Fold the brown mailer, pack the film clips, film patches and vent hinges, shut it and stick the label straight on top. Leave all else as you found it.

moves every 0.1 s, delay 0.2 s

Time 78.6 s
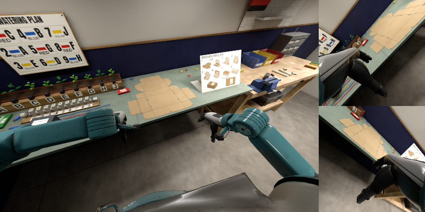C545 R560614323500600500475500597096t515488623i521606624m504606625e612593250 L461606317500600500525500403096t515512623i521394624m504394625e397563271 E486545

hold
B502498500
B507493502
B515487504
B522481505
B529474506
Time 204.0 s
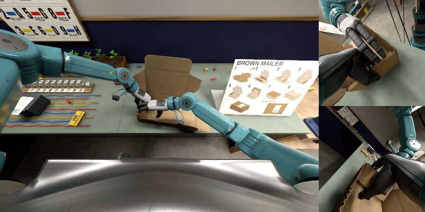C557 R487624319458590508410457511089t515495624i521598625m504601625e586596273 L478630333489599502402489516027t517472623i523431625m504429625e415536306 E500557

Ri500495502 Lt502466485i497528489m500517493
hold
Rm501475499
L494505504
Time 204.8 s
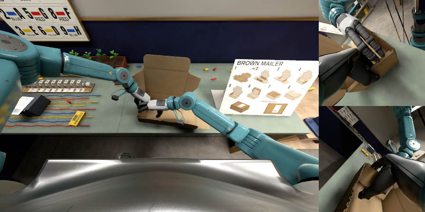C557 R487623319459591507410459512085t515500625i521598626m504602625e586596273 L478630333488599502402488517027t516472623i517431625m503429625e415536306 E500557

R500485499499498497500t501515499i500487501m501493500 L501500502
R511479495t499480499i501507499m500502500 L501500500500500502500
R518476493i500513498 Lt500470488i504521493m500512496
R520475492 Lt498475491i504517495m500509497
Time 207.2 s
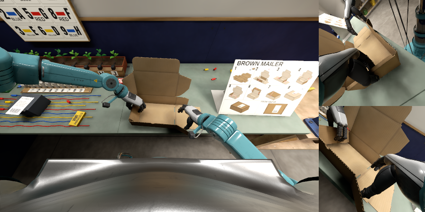C557 R532627310475597508482488598082t514498625i521596625m504596625e600600234 L468630328487599501401487501024t513474624i520436624m504432624e402536300 E500557

Rt501499499
Rt502499499
R501500502
R509500509499501500500t502498500
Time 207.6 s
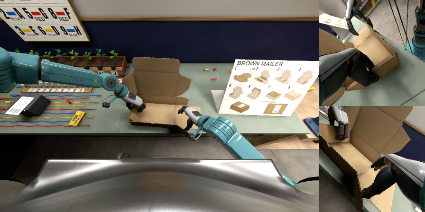C557 R532627310476597507482488598082t514499624i521596625m504596625e600600233 L468630328487599501401487501024t513474624i519436624m504433624e402536300 E500557

R518500514
R525499513t501498500
R526499507
R520500495t499501500
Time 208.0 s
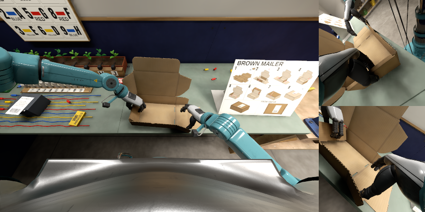C557 R539627314476597507483489598084t516497624i521596625m504596625e605598235 L468630328487599501401487501024t513474624i519436624m504433624e403536300 E500557

R511501484
R499500480501500500500
R489500482501500501500
R479500488501499502500
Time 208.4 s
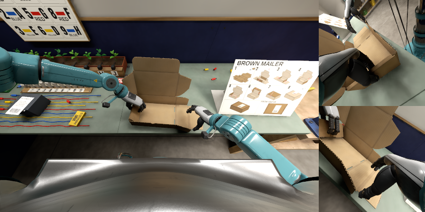C557 R544627309476597507482488598083t515498624i521596625m504596625e610593229 L468630328487599501401487501024t513474624i519436624m504433624e402536300 E500557

R474500495501499503500
R472500499502499503500
R474500499502499503500
R483500500
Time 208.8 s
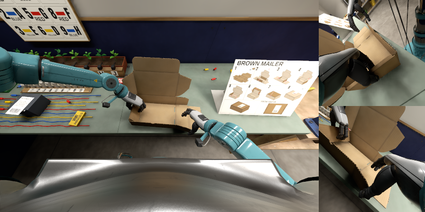C557 R534627305472596509482485597083t515498624i521596625m504596625e603598227 L468630328487599501401487501024t513474624i519436624m504433624e403536300 E500557

hold
hold
hold
hold
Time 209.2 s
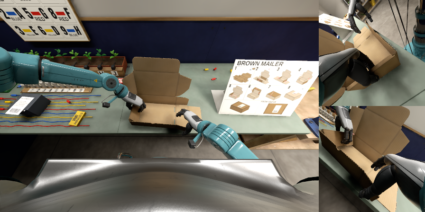C557 R529627305470595510482484597083t515498624i521596625m504596625e599600227 L468630328487599501401487501024t513474624i519436624m504433624e403536300 E500557

R503502502497507498500
R507503504495514497500
R514502513494516499500
R520502522493516502500
R520503529492516504500
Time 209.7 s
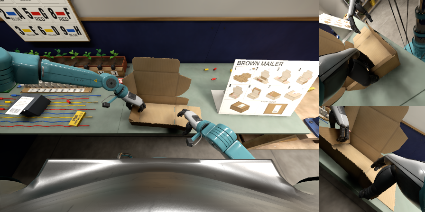C557 R531627306474596509494489599083t515498624i521596625m504596625e594603226 L468630328487599501401487501024t513474624i519436624m504433624e403536300 E500557

R513503532492516505500
R504503533492516506500
R496504531492516506500
R486504526493516505500t500501501
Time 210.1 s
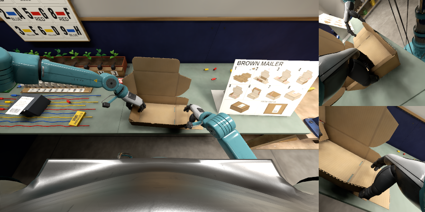C557 R538628318469595505517501598084t515497624i521596625m504596625e586607236 L468630328487599501401487501024t513474624i519436624m504433624e403536300 E500557

R476503520494514504500t501502501e470505526
R468502510496509502500e483501524
R470501503499504501500e491499516
R494500500501500500500t502502500e504499504
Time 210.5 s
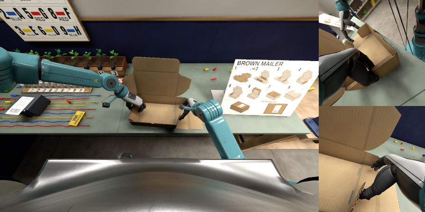C557 R531629327463593502537513592084t514497624i521596625m504596625e575609247 L468630328487599501401487501024t513474624i519436624m504433624e403536300 E500557

R521500500501498499500e521497495
R535501495502495500500
R536500488503492501500t501499500
R534500483503492502500t500498500
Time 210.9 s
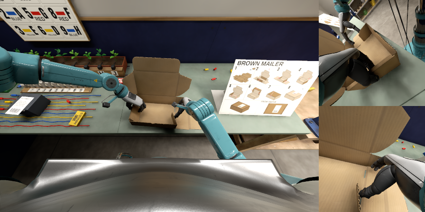C557 R531629327463593503537511592081t515500625i521596625m504596625e582607245 L468630328487599501401487501024t513474624i519437624m504433624e403536300 E500557

R531501483503494503500
R520501490
R507500497500499501500
hold
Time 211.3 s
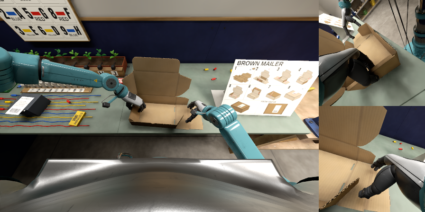C557 R545630320460592504527508596083t516498625i521596625m504596625e596603235 L468630328487599501401487501024t513474624i519437624m504433624e402536300 E500557

hold
R500501501
hold
hold
hold
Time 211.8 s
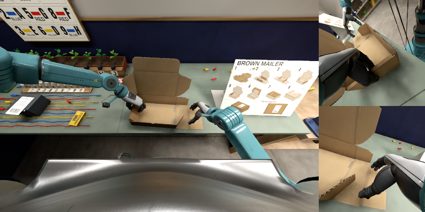C557 R546630320460591503527509596083t516498625i521596625m504596625e596603235 L468630328487599501401487501024t513474624i519437624m504433624e403536300 E500557

R500501501
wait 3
R506500522503493501500t499494500i500506500m500506500
R512499543506486501500t499492499m500508500
R512499549508483500500i500506500
R505499541509482500500
R489502525509483500500
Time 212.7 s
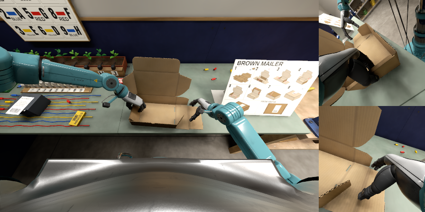C557 R548629331459591503514504599096t515491624i521602625m504602626e601599245 L468630328487599501401487501024t513474624i519437624m504433624e403536300 E500557

R477504509508484500500
R485504492506488500500
R501502481503493499500
R506500474501497497500
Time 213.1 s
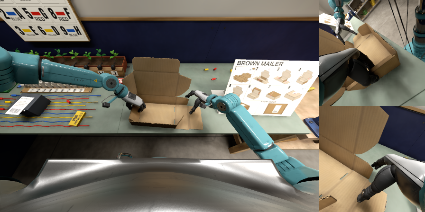C557 R543630339458591503490492599096t515490624i521602626m504604625e602597250 L468630328487599501401487501024t513474624i519437624m504433624e403536300 E500557

R501498473500499495500
R494498473499500493500
R488498475499501492500i500502499
R482498485497505491500
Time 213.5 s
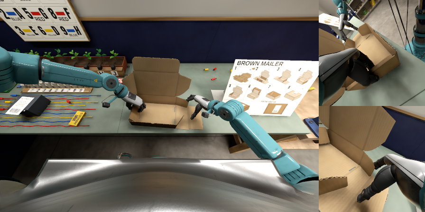C557 R544630328463593503485491598096t515490624i521602625m504604625e606596241 L468630328487599501401487501024t513474624i519437624m504433624e403536300 E500557

R477496497496511491500i500503499
R473495504496513491500i501504499
R471495504496512492500i501505498
R470497504497509492500
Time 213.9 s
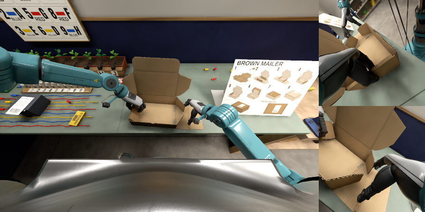C557 R538629322474596503493495600096t515489624i520601626m504604625e598601242 L468630328487599501401487501024t513474624i519437624m504433624e403536300 E500557

R468499505498507493500
R466502505499504494500t501501500
R466505504499501496500i502505498e472502518
R466506504499499497500e481498522
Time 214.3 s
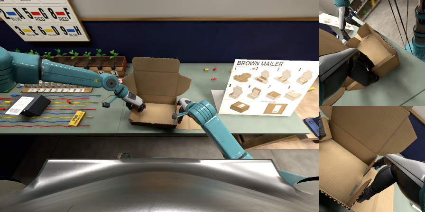C557 R527628323485599502507499600096t514490623i520601626m504604625e580607250 L468630328487599501401487501024t513474624i519437624m504433624e403536300 E500557

R469505504499499497500t504499500e484496521
R480503503500500498500t504498500i501506498e488497512
R495501501e496500502
R515499500i501506498e508502492
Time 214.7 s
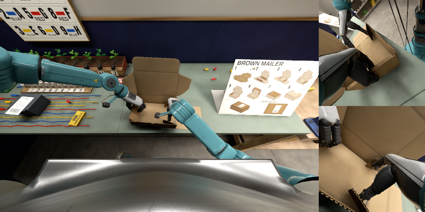C557 R512630324491600501508500600096t515492624i522602626m504604625e569607258 L468630328487599501401487501024t513474624i519437624m504433624e403536300 E500557

R531498499t501498499
R539498498t500498499i500503498
R540497497t499498499i499501499
R539497497i499500500
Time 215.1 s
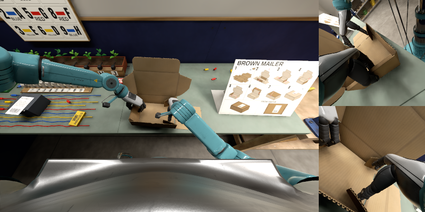C557 R520629324491600501508500600096t517491624i522607624m504604625e577607254 L468630328487599501401487501024t513474624i519437624m504433624e403536300 E500557

R536497498t498500500i499499500
R523498499t498501501
hold
hold
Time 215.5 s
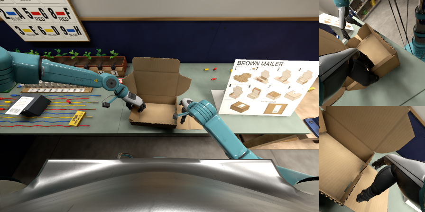C557 R536627323491600501508500600096t516489623i521604625m504604625e588605250 L468630328487599501401487501024t513474624i519437624m504433624e403536300 E500557

R500501502
hold
R500500501500500501500t500505501i500494501m500498500
R500497500501498509500t500507501i500492501m500492500
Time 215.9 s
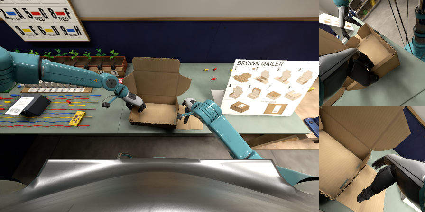C557 R537627323491600501508500600096t515490624i521604624m504604625e588605250 L468630328487599501401487501024t513474624i519437624m504433624e403536300 E500557

R501494500503496519500i500493501m500490500
R502492500504496523500t500504500i500495500m500495500
R501491500504496524500t500503500m500497500
R500492501503496524500i500499500
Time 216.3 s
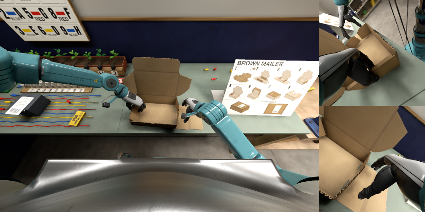C557 R536626322474596503504498600084t515497625i521596626m504595625e594603243 L468630328487599501401487501024t513474624i519437624m504433624e403536300 E500557

R500492501503496525500t500511501i500493501m500495500
R500492501504497525500t500501500i500499500m500499500
R499492501504498525500t500508501i500494501m500497500
R497492501503499525500t500496499i500503499m500502500
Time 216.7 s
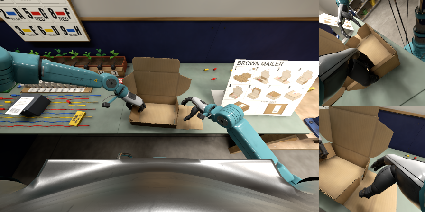C557 R535621322441581505500494600073t515503625i521591626m504592625e603599235 L468630328487599501401487501024t513473624i519437624m504433624e403536300 E500557

R496492501502499525500
R493493502502499525500
R490496502502500524500e505496503
R482503503501501523500e482513498
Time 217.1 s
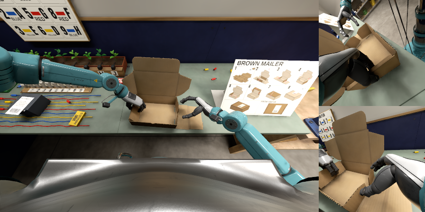C557 R533617322419559506500490600075t515502625i521592625m504593625e607596232 L468630328487599501401487501024t513473624i519437624m504433624e403536300 E500557

R475509503501501521500
R481507503501500514500
R492502502
R499500501
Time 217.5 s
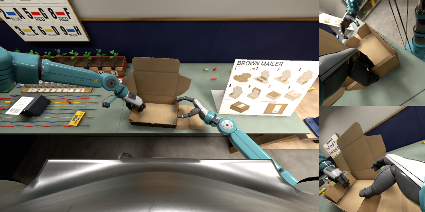C557 R524617323404526507505489599078t515500624i521593625m504593625e598602231 L468630328487599501401487501023t513473624i519437624m504433624e403536300 E500557

hold
hold
R501505500500501500500
R503509500
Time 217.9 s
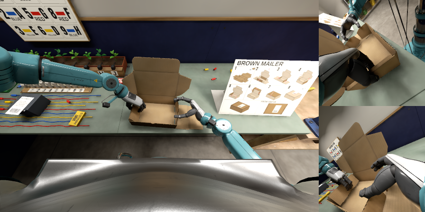C557 R523617324403524507505489599078t515500624i521593625m504593625e597602231 L468630328487599501401487501023t513473624i519437624m504433624e403536300 E500557

R502509501
R500507501
R500506501 L500504501
R500506501 L500501501
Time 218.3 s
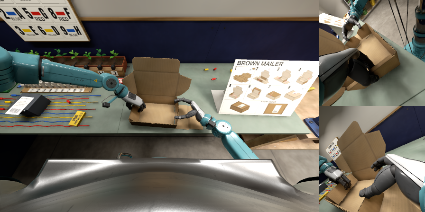C557 R524619323403524508505488599078t515500624i521593625m504593625e595603230 L468630328487599501401487501023t513473624i519437624m504433624e403536300 E500557

R500505500t497500500 L501500501
Rt495500500
R500504500t494501500
Rt493500500
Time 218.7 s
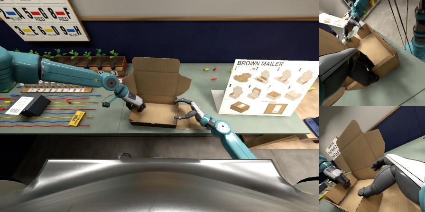C557 R524621323403524508506488599078t519500625i521593625m505594625e594603229 L468630328487599500401487501023t513473624i519437624m505433625e403536300 E500557

Rt494503500i500496500m498497500 Lt504472490i501516494m500509497
Rt495508500i500490500m499492500 L502500501t501490498i501506499m500503499
Rt496511500i500487500m499488500 L503500501t500501500i500499500m500499500
R500505500t496511500i500494500m499488500 L504499501i499499500m500498500
R500506499t498504500i500499500m498493500 L504499501t500500499i499498500m500497500
R500507499t499514498i500489499m498495499 L503499500t500500499i499497500m500497500
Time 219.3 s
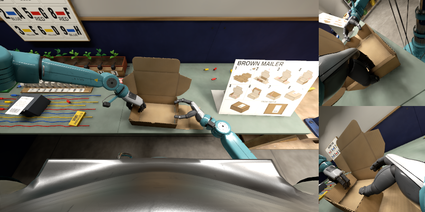C557 R524621324403524508506488599065t517506625i521584625m506590625e594603229 L468630328486599500401486501026t513476624i520436624m505433624e403536300 E500557

R500508499t500530494i500477496m498491498 Lt500500499i500496500m500497500
R500509499t501540488i499472494m498485497 Li500496500m500499500
R500509499t501526492i500486497m498485498
Rt500503499i500502501m498491499 Lt503498500i502496501m500499500
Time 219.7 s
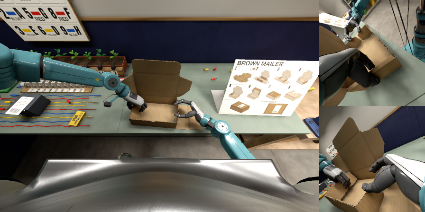C557 R524622324403524509506487599028t517531622i521565623m507581624e592604229 L469629328486599500401486501035t513480624i519432624m504429624e404535301 E500557

R499508498t497470508i501521505m497501502 Lt503493500i502501501m500501500
Rt498469508i500521504m496505502 Lt503487499i502505500m500502500
Rt498475505m496505502 Lt502482497i500510498m500505499
Rt496479502i500505500m496504501 Lt501485497i500507498
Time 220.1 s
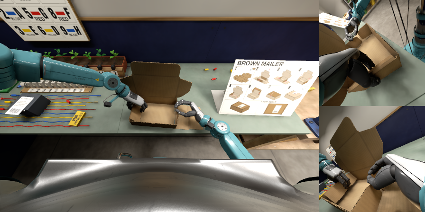C557 R524622324403524509506486599025t518533622i521570625m507577625e592604229 L469629328486599500401486501036t514480624i521430625m504428625e404535300 E500557

R501500500500500500500t493480500 L501500500t501488498i500504499m500503500
Rt491480499m496503500
R500503500t491483499m496503500 Li500501500
Rt491488499 Lt501490498i500504500m500503499
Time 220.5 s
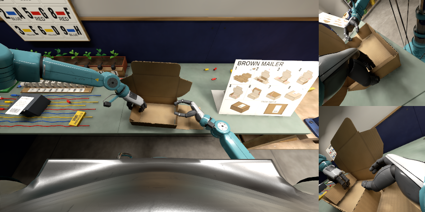C557 R525621324403524509506486599048t520516625i521579625m504579626e592604229 L469629328486599500401486501027t514475624i521435624m504432624e404535300 E500557

Rt491490499
Rt490492499 Lt500491498
Rm499501499 Lt500494499i500501500m500501500
Rt489494499m499500499 Lt500496499i500499500
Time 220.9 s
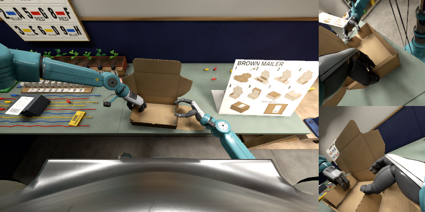C557 R525620325403523509506486599054t518511624i521579625m503580626e593604230 L469629328486599500401486501025t514474624i521435625m504433624e404535300 E500557

Rt489495499 Lt500497499
R498510496499500499500t488495499 Lt500498499i500498500m500500501
R497517492497499499500t488496499 L502501499t500498500
R497518491 Lt500498500m500499500
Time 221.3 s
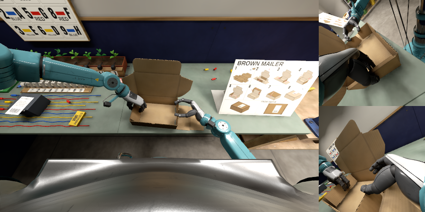C557 R525620325403523509506486599052t517513625i521579625m504580625e593604229 L469629328486599500401486501027t514476624i521434625m504433625e404535300 E500557

R498517492t487491499m498501501 Lt501498500
R498516494498499499500t485488498
Rt484485498
Rt483483498 Li500499500
